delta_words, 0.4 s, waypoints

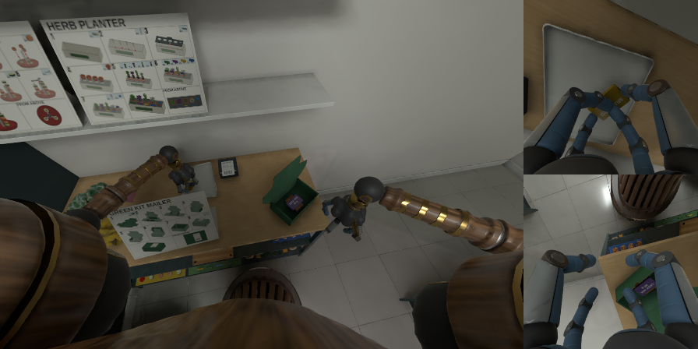R 332 754 272, 0 100 0, -64 0 77, 80, tips 0 -50 179, 50 0 179, 0 50 179, -50 0 179. L -441 907 555, 0 100 1, -18 1 -98, 72, tips 0 38 179, 8 0 164, 0 -53 181, -7 0 163. Base. Head 5 55. Camera 966, 0 82 57, 100 0 0

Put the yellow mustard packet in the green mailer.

R right 0 tipaway 0 close 1t500500499i500500500m500500500r500500500 L right 15 up 35 away 5 cw 5 close 16t500493498i495500497m500505499r505500497 B500501500 E499500
